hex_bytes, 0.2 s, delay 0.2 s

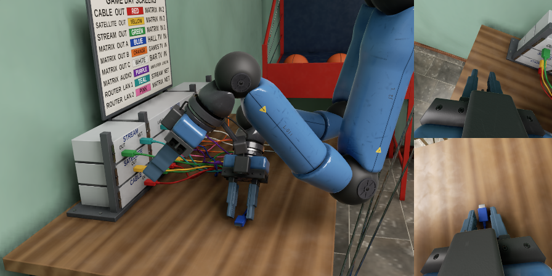R 48 424 800, -19 81 -56, -94 0 33, 32. L -108 270 692, -68 73 9, 14 0 99, 24. Base. Camera 446, -2 30 95, 100 6 0

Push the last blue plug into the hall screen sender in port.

800801807800800800FFF800800800800800800BF1800800800
